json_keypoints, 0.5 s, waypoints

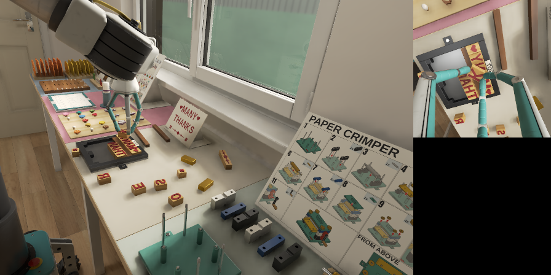R 452 -23 74, 1 0 -100, 67 -74 1, 23, tips 0 -37 200, 7 5 200, -7 5 200. Base. Camera 140 -860 495, 56 70 -44, 80 -59 9
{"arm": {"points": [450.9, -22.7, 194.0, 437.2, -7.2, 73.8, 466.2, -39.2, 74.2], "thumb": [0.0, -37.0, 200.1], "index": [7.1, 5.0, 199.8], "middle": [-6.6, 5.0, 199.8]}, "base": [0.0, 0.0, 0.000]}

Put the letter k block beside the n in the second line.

{"arm": {"points": [414.6, 14.6, 186.5, 399.5, 15.7, 66.6, 428.2, 15.3, 66.4], "thumb": [0.0, -24.0, 198.2], "index": [4.1, -3.3, 197.3], "middle": [-3.5, -3.3, 197.6]}, "base": [0.1, -0.1, 0.000]}
